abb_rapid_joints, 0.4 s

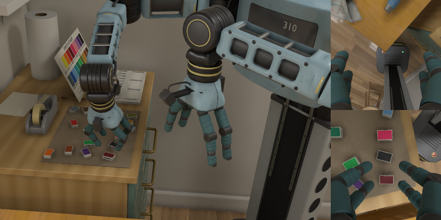R joints 90 39 -108 91 -86 89 104, 448 -216 853, -25 -18 -95, -60 80 0, 40, tips 19 -28 131, 19 28 131, -19 29 131, -19 -28 131. L joints 97 35 -84 106 -82 98 -18, 431 93 1027, 0 0 -100, 0 -100 0, 112, tips 19 66 131, 19 -66 131, -19 -66 131, -19 66 131. Torso joints 684. Base. Camera 872 551 1446, -54 -68 -49, -80 59 6
T_ROB_R: MoveAbsJ [89.7,38.6,-108.4,90.9,-85.9,88.6,104.5], vmax, fine, tool0;
T_ROB_R: g_MoveTo 40.4;
T_ROB_R: Set_thumb [18.6,-28.5,131.0];
T_ROB_R: Set_index [18.6,28.2,131.1];
T_ROB_R: Set_middle [-18.6,28.7,130.6];
T_ROB_R: Set_ring [-18.6,-28.3,131.1];
T_ROB_L: MoveAbsJ [96.6,35.1,-83.9,106.2,-82.1,98.0,-18.0], vmax, fine, tool0;
T_ROB_L: g_MoveTo 111.7;
T_ROB_L: Set_thumb [18.6,66.1,131.0];
T_ROB_L: Set_index [18.6,-66.1,131.0];
T_ROB_L: Set_middle [-18.6,-66.1,131.0];
T_ROB_L: Set_ring [-18.6,66.1,131.0];
Set_torso [683.6];
Set_base [0.0,0.0,0.0];

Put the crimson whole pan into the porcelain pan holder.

T_ROB_R: MoveAbsJ [88.7,37.9,-109.8,89.8,-86.1,86.5,105.0], vmax, fine, tool0;
T_ROB_R: g_MoveTo 40.6;
T_ROB_R: Set_thumb [18.6,-28.6,131.1];
T_ROB_R: Set_index [18.6,27.5,131.0];
T_ROB_R: Set_middle [-18.6,28.1,130.7];
T_ROB_R: Set_ring [-18.6,-28.5,131.1];
T_ROB_L: MoveAbsJ [96.4,35.1,-84.0,106.3,-82.2,97.8,-18.0], vmax, fine, tool0;
Set_torso [685.3];
